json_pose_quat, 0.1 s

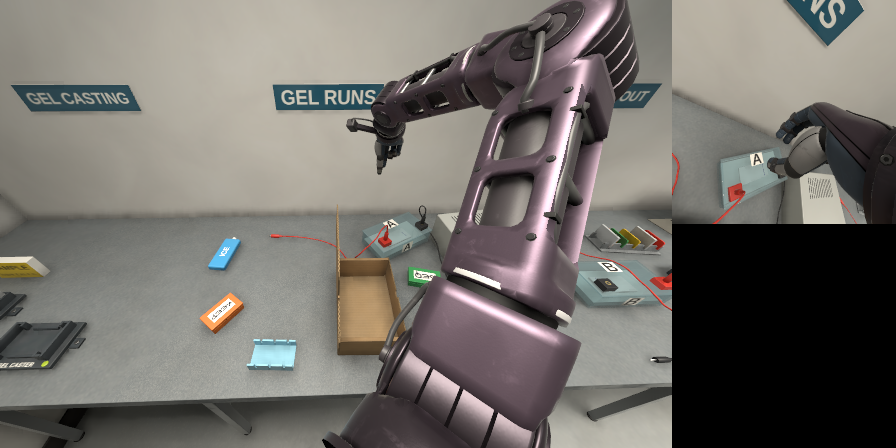R 396 -594 312, 0 0 -100, 42 -91 0, 28, tips 12 19 104, 20 59 105, 5 60 105, -8 34 55, -18 33 50. Base. Head -50 40. Camera 111 -66 612, 49 -58 -65, -77 -64 0
{"arm": {"position": [0.396, -0.594, 0.312], "rotation": [0.000, 0.977, 0.214, -0.001], "gripper": 0.028, "thumb": [0.012, 0.019, 0.104], "index": [0.020, 0.059, 0.105], "middle": [0.005, 0.060, 0.105], "ring": [-0.008, 0.034, 0.055], "little": [-0.018, 0.033, 0.050]}, "base": [0.000, 0.000, 0.000], "head": [-0.875, 0.705]}

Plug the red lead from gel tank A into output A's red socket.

{"arm": {"position": [0.393, -0.596, 0.312], "rotation": [0.000, 0.977, 0.214, 0.001], "thumb": [0.012, 0.019, 0.105], "index": [0.020, 0.060, 0.105]}, "base": [0.011, 0.006, 0.016], "head": [-0.876, 0.705]}
